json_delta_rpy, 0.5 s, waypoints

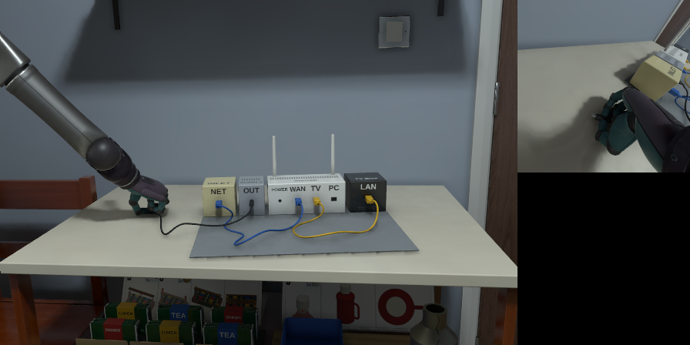R 671 33 -4, 19 28 -94, 84 -55 1, 0, tips 18 35 106, 20 56 107, 7 44 65, -9 41 57, -21 41 52. Base. Camera -227 -846 386, 83 51 -23, 51 -86 -3

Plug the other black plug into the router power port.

{"arm": {"position": {"x": 0.5, "y": -0.4, "z": 33.9}, "thumb": {"thumb_x": 0.8, "thumb_y": 3.0, "thumb_z": -2.0}, "index": {"index_x": -0.8, "index_y": -4.0, "index_z": -2.0}, "middle": {"middle_x": 0.0, "middle_y": 1.0, "middle_z": -2.0}, "ring": {"ring_x": -0.6, "ring_y": 2.7, "ring_z": -1.8}, "little": {"little_x": 0.0, "little_y": 1.0, "little_z": -1.0}}}
